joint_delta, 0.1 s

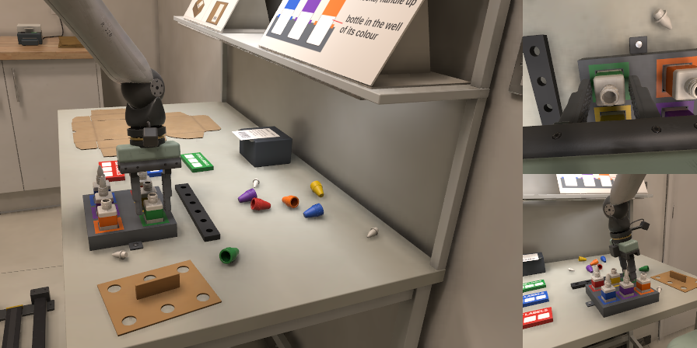R joints -21 19 0 124 -17 42 124, 419 99 57, 0 -21 -98, -100 0 0, 43. Torso joints 466. Base. Camera 292 -695 465, 37 84 -39, 92 -38 5

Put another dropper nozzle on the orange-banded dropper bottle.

R501488503495504516491500
